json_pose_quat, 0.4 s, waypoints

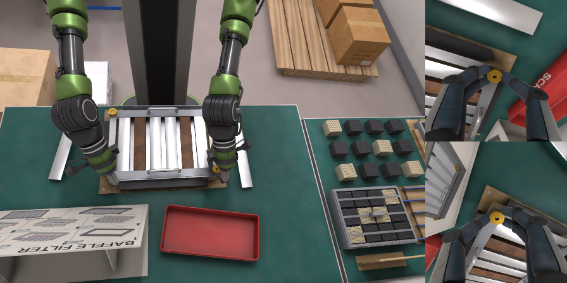R 477 -149 57, 0 0 -100, -85 -53 0, 17, tips 0 -18 144, 12 16 146, -12 16 146. L 476 160 57, 0 0 -100, 97 24 0, 17, tips 0 17 145, 12 -18 147, -12 -16 146. Base. Camera 787 3 877, -44 16 -88, 9 99 14
{"right": {"position": [0.477, -0.149, 0.057], "rotation": [0.002, -0.874, 0.486, 0.001], "gripper": 0.017, "thumb": [0.000, -0.018, 0.144], "index": [0.012, 0.016, 0.146], "middle": [-0.012, 0.016, 0.146]}, "left": {"position": [0.476, 0.160, 0.057], "rotation": [0.002, -0.617, -0.787, 0.000], "gripper": 0.017, "thumb": [0.000, 0.017, 0.145], "index": [0.012, -0.018, 0.147], "middle": [-0.012, -0.016, 0.146]}, "base": [0.000, 0.000, 0.000]}

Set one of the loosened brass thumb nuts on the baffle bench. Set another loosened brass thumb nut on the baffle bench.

{"right": {"position": [0.477, -0.148, 0.057], "rotation": [0.001, -0.946, 0.324, 0.001], "gripper": 0.000, "thumb": [0.000, -0.004, 0.139], "index": [0.012, 0.005, 0.142], "middle": [-0.012, 0.003, 0.142]}, "left": {"position": [0.476, 0.160, 0.056], "rotation": [0.002, -0.464, -0.886, 0.001], "gripper": 0.001, "thumb": [0.000, 0.006, 0.141], "index": [0.012, -0.008, 0.144], "middle": [-0.012, -0.009, 0.144]}}
